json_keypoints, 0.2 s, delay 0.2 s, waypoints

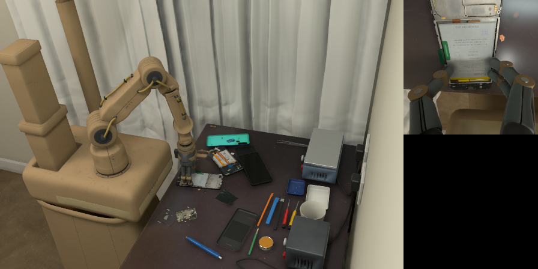R 254 151 760, 0 0 -100, 14 -99 0, 46, tips 0 -31 122, 10 30 123, -10 30 123. Camera 775 -833 1788, -34 72 -61, 93 36 -9
{"arm": {"points": [254.4, 150.8, 879.5, 249.8, 183.5, 759.5, 259.1, 118.0, 759.5], "thumb": [0.0, -30.8, 122.3], "index": [9.7, 29.9, 123.3], "middle": [-9.7, 29.8, 123.2]}}

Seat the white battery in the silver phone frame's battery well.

{"arm": {"points": [254.3, 150.7, 879.0, 248.3, 192.3, 759.0, 259.4, 109.3, 758.9], "thumb": [0.0, -38.9, 122.4], "index": [9.7, 39.1, 123.1], "middle": [-9.7, 39.2, 123.1]}}
